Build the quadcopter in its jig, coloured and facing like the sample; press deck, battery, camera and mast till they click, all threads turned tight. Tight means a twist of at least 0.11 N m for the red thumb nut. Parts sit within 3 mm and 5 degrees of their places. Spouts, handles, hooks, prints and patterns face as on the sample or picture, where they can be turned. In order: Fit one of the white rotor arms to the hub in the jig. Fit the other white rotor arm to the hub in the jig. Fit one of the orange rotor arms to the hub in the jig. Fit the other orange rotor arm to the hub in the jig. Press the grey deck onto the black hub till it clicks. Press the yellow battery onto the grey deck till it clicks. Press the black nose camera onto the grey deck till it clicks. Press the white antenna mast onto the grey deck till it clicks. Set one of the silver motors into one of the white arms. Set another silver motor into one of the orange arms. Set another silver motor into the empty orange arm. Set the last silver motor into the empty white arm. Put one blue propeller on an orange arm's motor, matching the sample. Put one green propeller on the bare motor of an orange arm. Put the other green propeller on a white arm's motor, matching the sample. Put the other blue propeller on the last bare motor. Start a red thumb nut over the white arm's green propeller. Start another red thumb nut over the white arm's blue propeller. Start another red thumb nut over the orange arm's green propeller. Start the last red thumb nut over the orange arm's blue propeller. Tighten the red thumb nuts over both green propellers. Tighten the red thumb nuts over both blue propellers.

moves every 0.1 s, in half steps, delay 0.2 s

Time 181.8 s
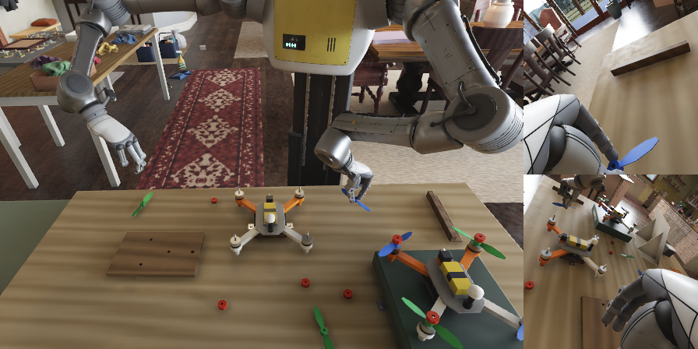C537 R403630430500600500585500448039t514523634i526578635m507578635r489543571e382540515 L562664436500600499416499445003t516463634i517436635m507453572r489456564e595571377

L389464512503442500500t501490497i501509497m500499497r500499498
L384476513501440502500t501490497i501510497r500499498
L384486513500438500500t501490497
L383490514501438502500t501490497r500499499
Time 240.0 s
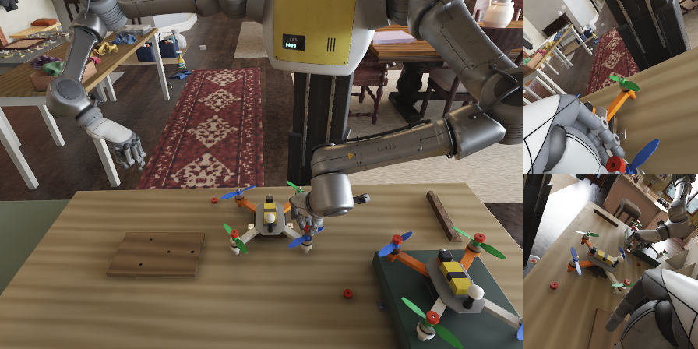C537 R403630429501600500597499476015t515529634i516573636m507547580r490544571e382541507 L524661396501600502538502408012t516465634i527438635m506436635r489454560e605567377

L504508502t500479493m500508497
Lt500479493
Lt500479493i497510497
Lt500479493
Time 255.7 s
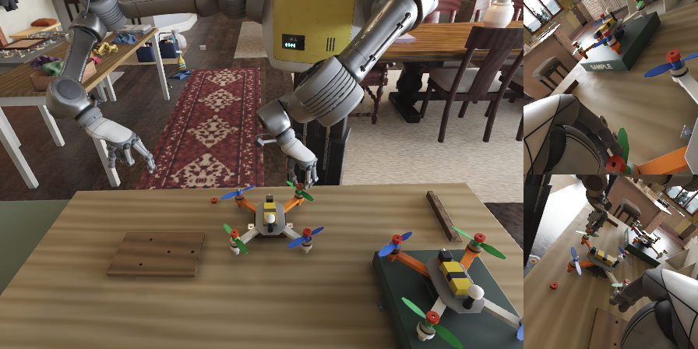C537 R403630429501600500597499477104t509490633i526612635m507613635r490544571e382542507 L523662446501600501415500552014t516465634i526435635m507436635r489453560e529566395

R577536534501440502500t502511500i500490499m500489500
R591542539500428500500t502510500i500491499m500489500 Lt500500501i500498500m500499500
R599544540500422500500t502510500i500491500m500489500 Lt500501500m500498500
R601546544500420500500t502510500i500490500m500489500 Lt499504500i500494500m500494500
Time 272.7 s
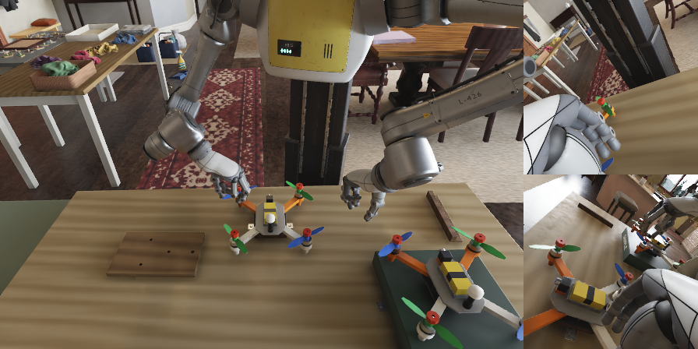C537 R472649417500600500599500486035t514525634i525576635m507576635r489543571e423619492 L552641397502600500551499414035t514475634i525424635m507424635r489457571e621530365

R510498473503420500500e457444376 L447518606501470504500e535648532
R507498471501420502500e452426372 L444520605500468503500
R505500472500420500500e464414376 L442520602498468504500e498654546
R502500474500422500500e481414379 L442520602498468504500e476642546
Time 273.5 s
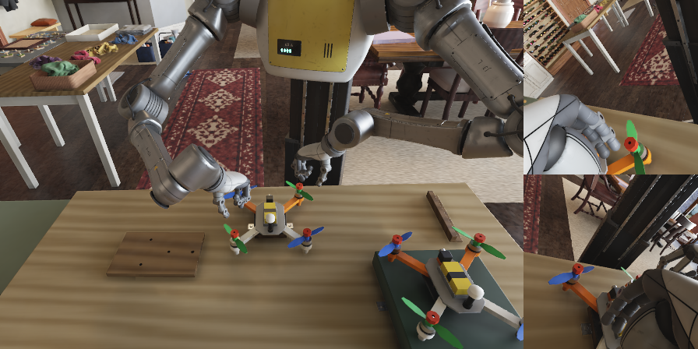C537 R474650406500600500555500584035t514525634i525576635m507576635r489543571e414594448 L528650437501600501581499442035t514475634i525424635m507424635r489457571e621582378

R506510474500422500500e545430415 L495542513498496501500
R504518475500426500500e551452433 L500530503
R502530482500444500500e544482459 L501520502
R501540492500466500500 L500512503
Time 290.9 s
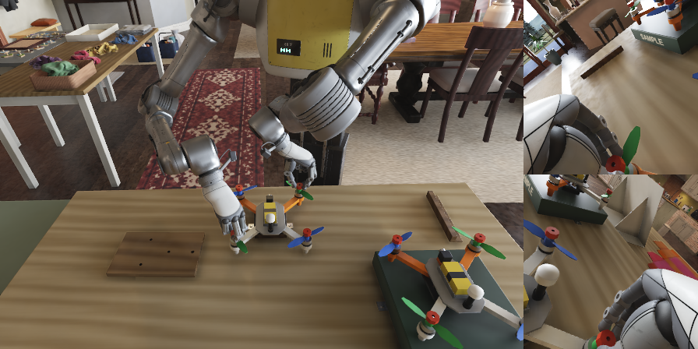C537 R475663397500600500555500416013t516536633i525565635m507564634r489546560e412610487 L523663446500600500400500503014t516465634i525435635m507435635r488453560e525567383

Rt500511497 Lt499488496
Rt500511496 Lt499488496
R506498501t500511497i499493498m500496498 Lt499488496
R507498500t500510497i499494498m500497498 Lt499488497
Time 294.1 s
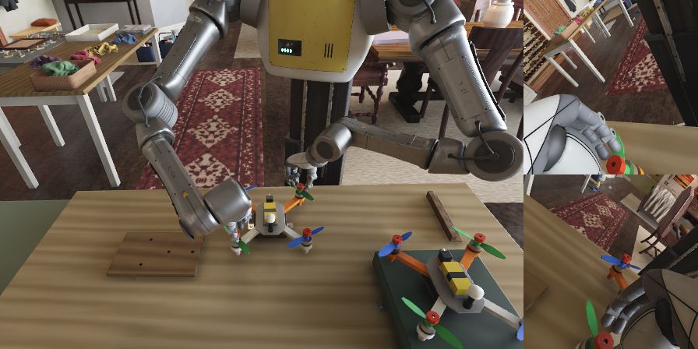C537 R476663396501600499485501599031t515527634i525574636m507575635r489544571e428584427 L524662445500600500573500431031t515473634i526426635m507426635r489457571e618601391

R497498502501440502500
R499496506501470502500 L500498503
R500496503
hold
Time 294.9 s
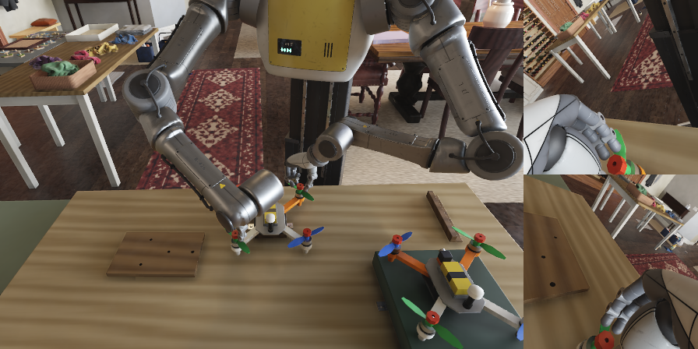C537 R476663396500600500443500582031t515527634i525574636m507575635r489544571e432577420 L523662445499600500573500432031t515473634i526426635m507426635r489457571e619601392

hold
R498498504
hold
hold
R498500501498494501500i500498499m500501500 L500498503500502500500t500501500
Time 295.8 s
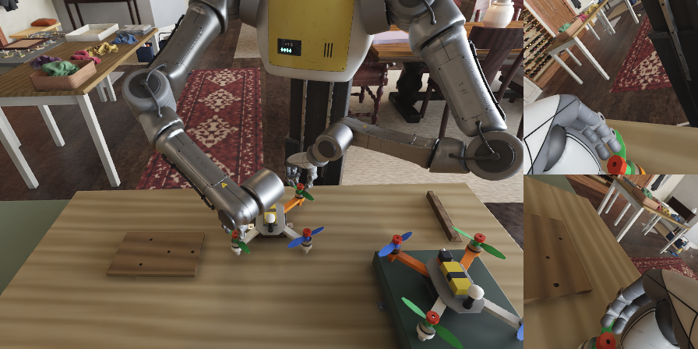C537 R475663396500600500431500572027t515529634i525571635m507574635r489544571e434574418 L523662446499600500571500430028t515472634i526428635m507427635r489457571e617600390

Ri500496500m500496500 L500498503t500497500i500504500m500505500
R500498503500504500500t500503500 L498498504500504500500i500504500e494498495
R498498501500522500500t499500500i501500500m500499500 L500498503500520500500t500497500i500503500e472484471
R498500501500544500500t500508498i500497499m500497498r500500499 L498500501500540500500t500498500i500501500
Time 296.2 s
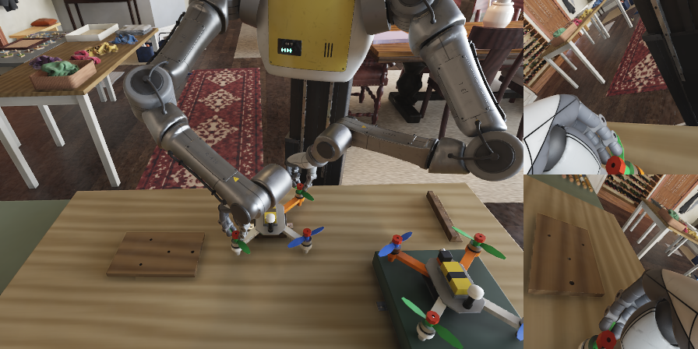C537 R476663395500600500423500564018t516533634i525567635m507567636r489544571e434574417 L524662446499600500569500428018t516468634i526433635m507433635r489457571e617600390

R497500502500568500500t501516495i499493497m500493496r500500497 L496500501500564500500t500493498i499502499m500504498r500500498
R497500502499590498500t502520493i498491497m499491496 L497500502499584498500t501489496i499504498m500506497r500500497
R495500503499606498500t501518494i498491497r500500497 L497500502500598497500t501487496i499505498m500507497r500500497e325404418
R496498505499614498500t501518494i498490497m499490496r500500497 L497498502500606497500t501486496i499506498m500507497r500500497
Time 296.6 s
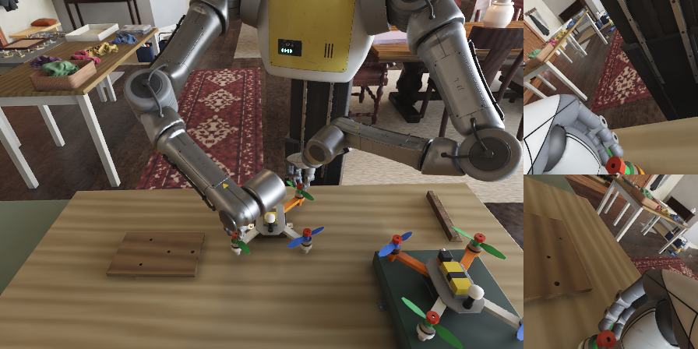C537 R476663395500600500453500588014t516535634i526565635m507566635r489544569e431579421 L523663446498600500538500408015t516466634i525435635m507434635r489456570e596588374

R497498507499616498500t501517494r500500497 L498498504500608497500t501484495i499507498m500508497r500500497
R499498506499618498500t501518494r500501497 L500498503500610497500t501483494i499508497m499509496r500500497e331444506
R499498506499618498500t501518494r500501497 L500498503499608498500t501483494r500499497
R501498504499618498500t501518494r500501497 L501498504499608498500t501483494r500499497
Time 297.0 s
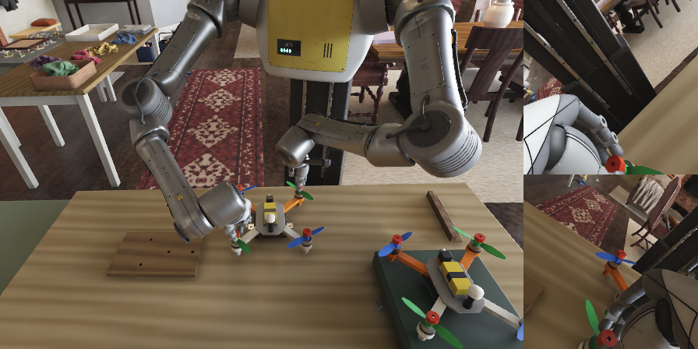C537 R475663395500600500536500593013t516536633i526565635m506565635r489544565e421587434 L523663446499600500462500407014t516465633i525435635m507435635r489456566e559572368

R500498503497616500500t501518494r500501497 L501498504498608497500t501483495r500499497
R500498503497616500500t501518494m500492497 L501498502499606498500t501483495r500499497
R501498504497616500500t500518494r500501498e454526608 L501498502499588498500t500483495
R502500503497618500500t500517494r500501499 L502500503497566500500t500483494r500499499e444498539
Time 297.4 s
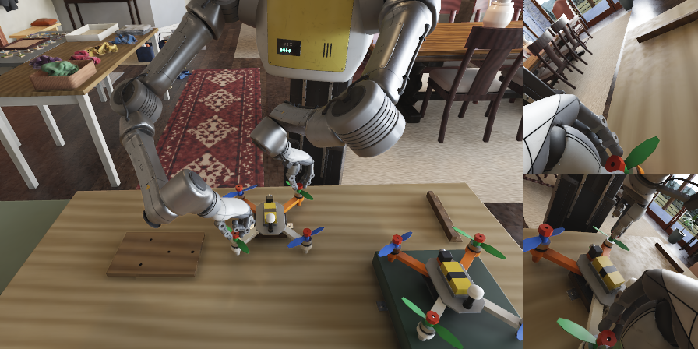C537 R475663396499600500595501532013t516536633i526565635m506565635r489545562e408592455 L523663446500600501407500463013t516464633i526435634m506435634r489455562e532567378

R504498502496616498500t500517494i498491497 L504500502498538501500t500483494r500499499
R507498503496608498500t500516495e503546595 Lt500483494
R507498503496592498500t500516495e545584603 Lt500486495i499507498m501507497
R502498503497572500500t500516495i499491497e570592593 L501498502t499490497i499505499m501506498
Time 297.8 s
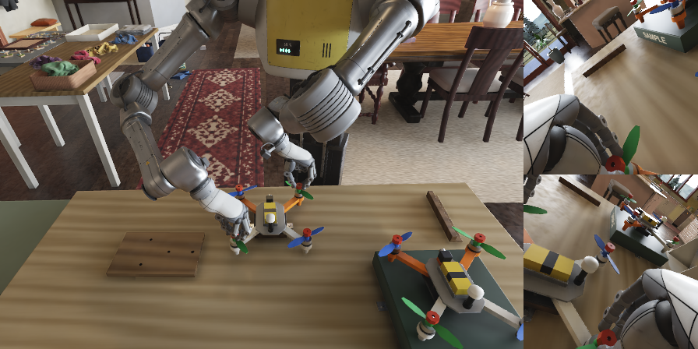C537 R475663396499600501586501449013t516536633i525565635m506565635r489546560e403598475 L523663446500600500400500503013t516464634i526435634m506435634r489454560e525567383

R500498503498544501500t499516495 Lt499489497
Rt499516495i499492497m500493497 Lt499489497
Rt499515495 Lt499489496
Rt499515495 Lt499489496
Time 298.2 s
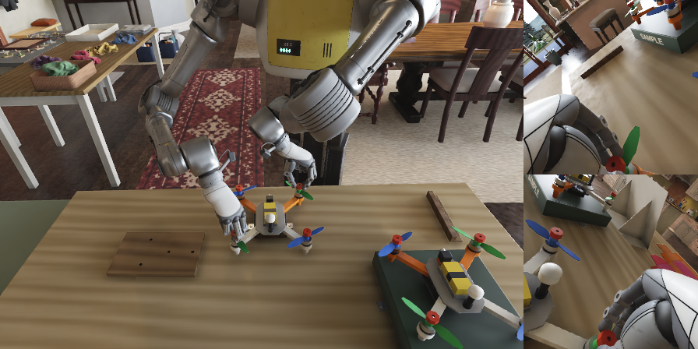C537 R475663397501600500556500417013t516536634i526565635m506565635r489546560e412611488 L523663446500600500400500503014t516465634i526435635m507435635r489454560e525567383

Rt499515495i498493498 Lt499489497
Rt499515495 Lt499489497
R504498499t499515495 Lt499489497
R506496498t499515495i499492497 Lt499488496
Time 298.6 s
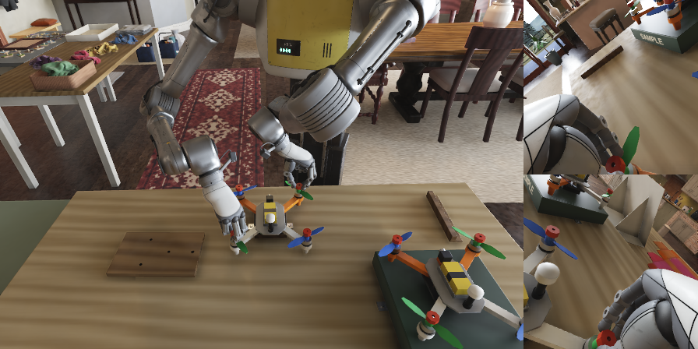C537 R475663396500600500556500417013t516536634i526565635m506565635r489546560e412611488 L522663446500600500400500503014t516465634i526435635m507435635r489454560e525567383

Rt498515495 Lt499488496
Rt498515495 Lt499488496
Rt498515495 Lt499489496
Rt498515495 Lt499489496
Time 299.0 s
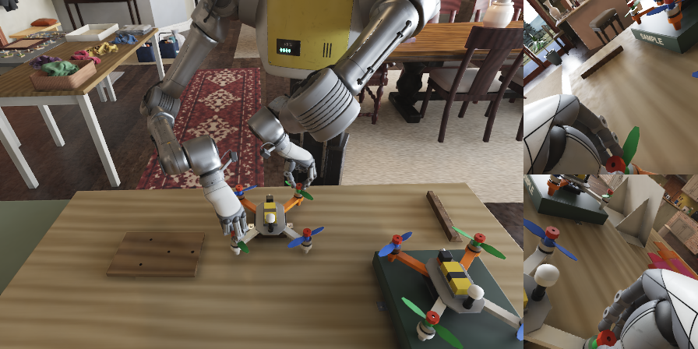C537 R475663396500600500556500417013t516536634i526565635m506565635r489546560e413611487 L522663446500600500400500503014t516465633i526435635m507435635r489454560e525567384

Rt499510497i499495498m500495498e507506503 Lt499493498i499503499m500504498
Rt500502500i500499500m500499500 Lt500498500i500501500m500501500
Rt500499500i500501500m500501500e515512507 Lt500500501i500499500m500499500
Re519516509 Lt500501500
Rt500500499i500501500m500501500e517514507 Li500499500m500499500
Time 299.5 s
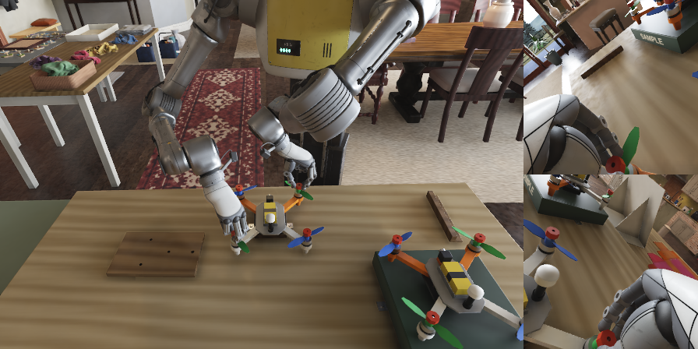C537 R475663396500600500556500417015t516534634i526565635m506565635r489546560e415612488 L523663446500600500400500503016t516466634i526435635m507434635r489454560e525567384

Rt500499500i500501500m500501500e515512504 L503500500500498500500t500501499i500499500m500499500
R503498500500494500500t499497500i500504500m500504500e514510502 L503500500500492500500t500503500i500496500m500496500
R503498500500476500500t499494500i500507500m500508500r500498504e503502490 L503498500500476500500t499505500i500492500m500492500r500502504
R504498502500456500500t499495500r500497507 L503498500500456500500r500503507
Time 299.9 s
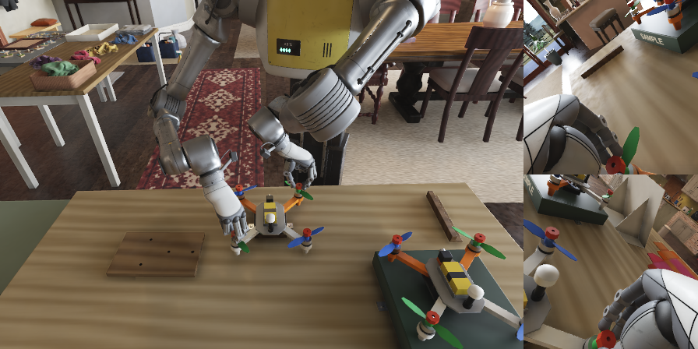C537 R475663396500600500556500417018t516533634i526567635m506567635r489546560e418615490 L523663446500600500400500502018t516467633i526433635m507433635r489454560e525567383

R503500500501432502500m501504500r500497507 L502500499500430500500i500496500m500497500r500502508
R502498499501412502500i499501500r500499506e465454422 L502500499500410500500r500501506
R499498498500400500500r500500504 L504500499500398500500r500500504
R502498499500394500500 L504500499501392502500r500500503
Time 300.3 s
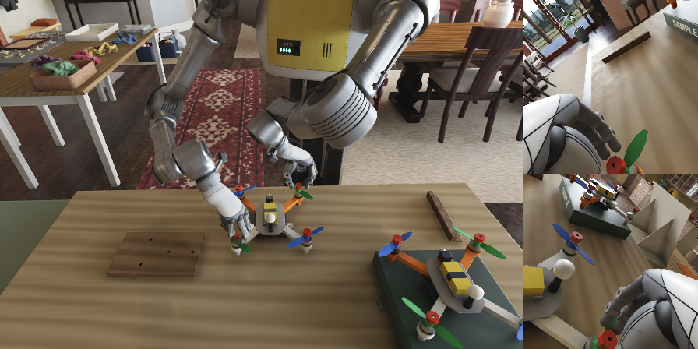C537 R475663396499600500584500446030t515528634i526574635m507575635r489543567e413609480 L522663446500600500408500462030t515472634i526426635m507426635r489457568e539570375

R503496500500392500500r500500502 L504498502501388502500
R504496502503390500500 L506498501501388502500
R503496500503392500500 L506498501501390502500e672554501
R503496500501392502500 L505500504501390502500
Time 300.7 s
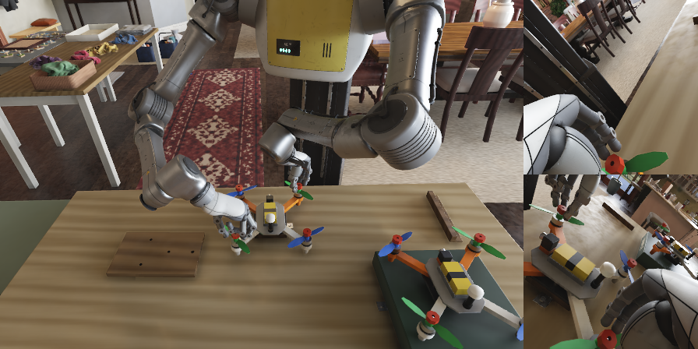C537 R475663396500600499598500521031t515527634i525574635m507575635r489543571e414602459 L522663446501600500464500407030t515472634i526426635m507426635r489457571e568576367

R503496500501390502500 L503500505500388503500
R503498500502390503500 L503498505500396503500
R502498503502392503500 L505498504500414503500
R501496502500392503500e542440417 L502500503497438502500
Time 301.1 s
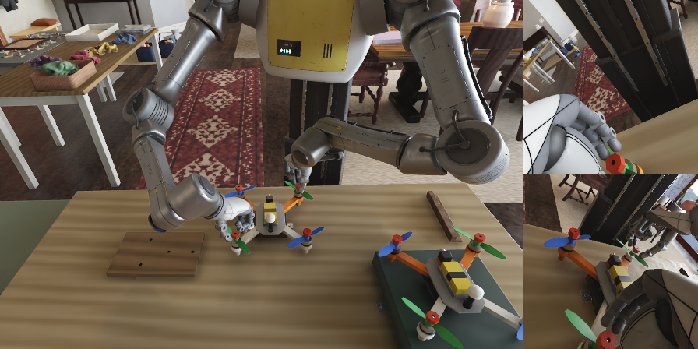C537 R475663396501600499552500586031t515527634i525574635m507575635r489543571e423594439 L523663446501600501544500410030t515472634i526426635m507426635r489457571e606594380

R498498501500392503500e537424418 L500500503497468502500
R496498501502398503500
R496498501502416503500 L498498501498498501500
R498498501501438502500
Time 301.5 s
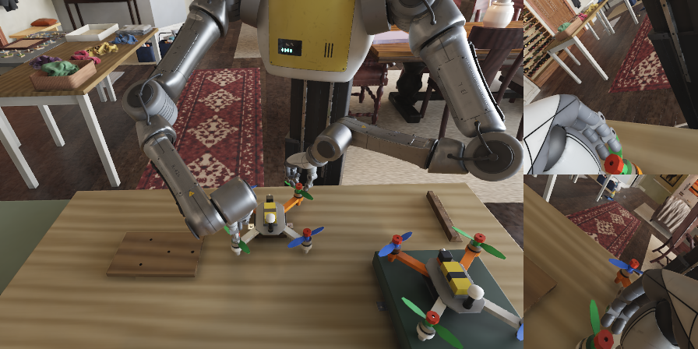C537 R476663396501600499475501597031t515527634i525574635m507575635r489543571e430581423 L523663446501600500574500432030t515472634i526426635m507426635r489457571e618601392

R500498503498470501500
R501498504498492501500
hold
hold
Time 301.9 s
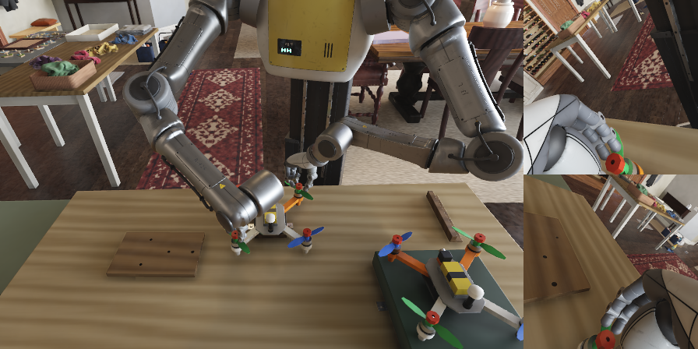C537 R476663396500600499441501581031t515527634i525574635m507575635r489543571e432578420 L523662446500600500574500433030t515472634i526426635m507426635r489457571e619602392

hold
hold
R497500502 L500500503
R495500503
hold
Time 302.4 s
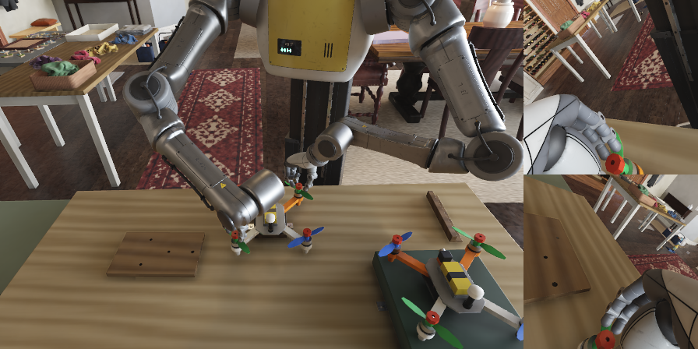C537 R476663396500600500442500581031t515527634i525574635m507575635r489543571e432578420 L523663446500600500574500433030t515472634i526426635m507426635r489457571e619602392

hold
hold
R501498502500494500500t500501500i500499500m500498500 L498498504500502500500i500501500m500502500
R503498500500492500500t501504500i500496500m500495500e508490490 L495498506500504500500t501496500i500505500m500505500
R503498500500494500500e508488487 L496500505500504500500t501493500i500508500
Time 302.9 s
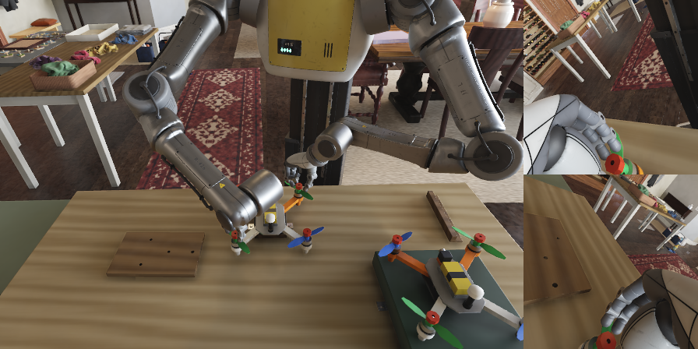C537 R475663396500600500441500581031t515527634i525574635m507574635r489543571e432578420 L523663446500600500574500433030t515472634i526426635m507426635r489457571e618602392

Ri500496500m500495500e506488491 Lt501495501i500504500m500505500
Rt500503500i500496500m500495500 L500498503500502500500i500504500m500505500
R500498503500504500500i500496500e504490492 L500498503500504500500t500498500i500503500
R501498504500518500500t500503500i500496500 L500500503500520500500t500497499i499501500m500501499
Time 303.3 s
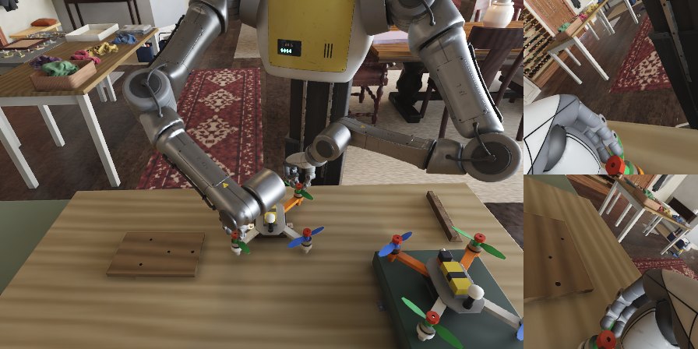C537 R476663395500600500438500579022t515531634i525569635m507569635r489543571e433575418 L523663446500600500572500431019t516467634i526432635m507432635r489457571e617601391

R500498503500538500500t500499500i500501500 L500500503500540500500t501490497i499503499m500503498r500500497
R498500501500562500500t500506498i500498499m499496498r500501499 L498498501500564500500t501488496i499504498m500504497e402436413
R497500502499580498500t501512496i499495498m499494497r500500497 L498498501500586500500t501487496i499506498m499506498r500500497
R495500503499594498500t501517495i499492497m499492496 L497498500500600497500t501486496i499507498m499507498r500500497e326400412
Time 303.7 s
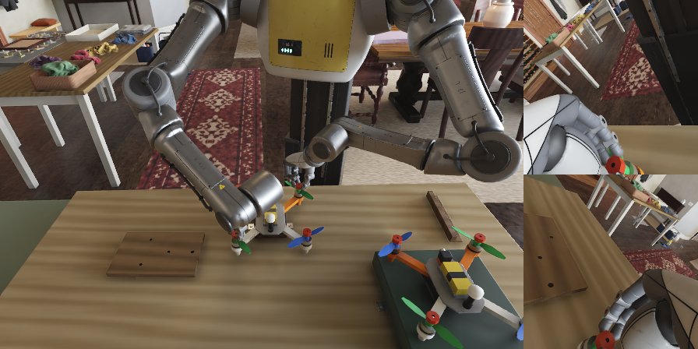C537 R476663396499600500455500589018t516532634i525567635m507566635r489543571e432577420 L523663446500600500556500417015t516465634i525434635m507433635r489457570e605594380

R496498505499602498500t501517495i499492498m500491497r500500497 L498498501500608497500t501485495i499508498m499508497r500500497
R497498507499604498500t501517495i499491498m500491497r500500497 L500498503500612497500t501483494i499509497m500508496r500500497
R499498506499602498500t501517494i498491497m500491496r500500497 L500498503499610498500t501483494r500499497
R498498504499602498500t501518494i498490497m500490496r500500497 L500498503499610498500t501482494i498509497m500509497r500499497
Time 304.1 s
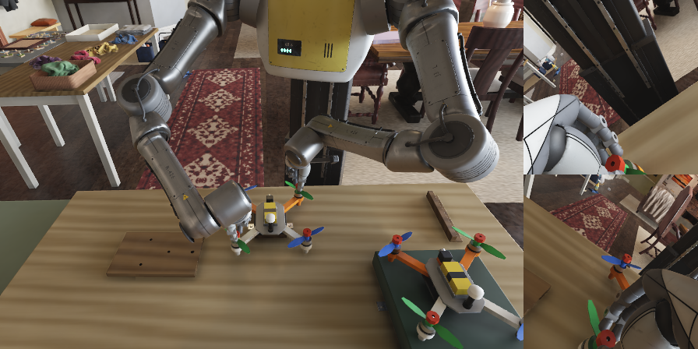C537 R476663395499600500525500597013t516536633i526566635m506565635r489543568e422583431 L523663446499600500484500401013t516464633i526434635m506434635r489457566e568575367

R500498503499604498500t501518494r500501497 L502498503500612497500t501482494r500499497
R501498504499604498500t501518494r500501497 L502498503500612497500t501482494
R501498504499604498500t501518494r500501497e453532597 L501498502499606498500t500482494r500499498
R502498503497604500500t501518494i498491497 L501498502497590500500t500482494
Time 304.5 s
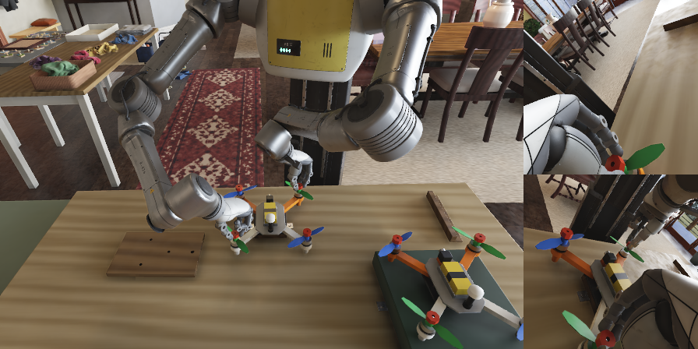C537 R475663396499600501585500552013t516535633i526565635m507564635r489544564e410589448 L522663446499600501417500445013t516464633i525435635m506435635r489455562e537568375

R502498503497604500500t501517495m499491496r500501498 L504498502497568500500t500482494r500498499e449500538
R502500503497604500500t501516495i498492497e468508579 L504498502500538500500t500482494
R504498502497600500500t501516495r500502499 L503500500500514500500t500482494
R506498501497582500500t500516495m500492497 Lt499485495i499508498m500507497
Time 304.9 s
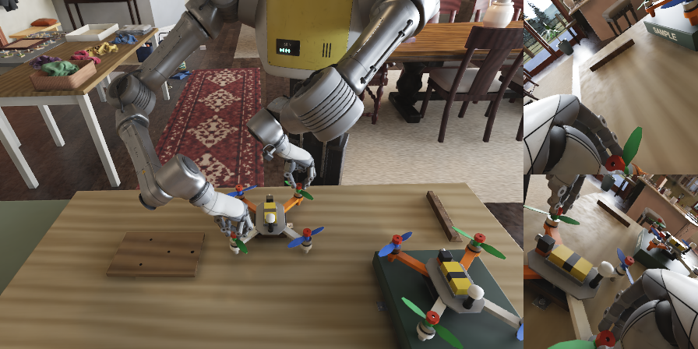C537 R474663396500600501597501477013t516535633i525565635m507564635r489545561e401592466 L522663446500600500400500501013t516464633i525435635m506435635r489454560e525567383

R506498501497562500500t500516495e505526545 Lt499488496i499506498m500506497
R504498502497536500500t500516495 Lt499488497
R502498503t500516495 Lt499489497m500506498
Rt500513496i499494498m499493497 Lt499488496
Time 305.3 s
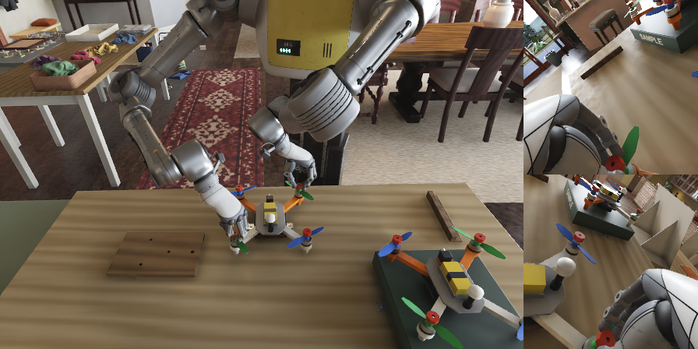C537 R475663396501600501570500429014t516535634i525565635m507564635r489547560e401596476 L522663446500600500400500503014t516464634i526435635m506434635r489453560e524567384

Rt499510498i499495499m499495498 Lt499488496
Rt499510498 Lt499488496
Rt499510497m500495498 Lt498488496
R504498502t499509497 L504498499t498488496
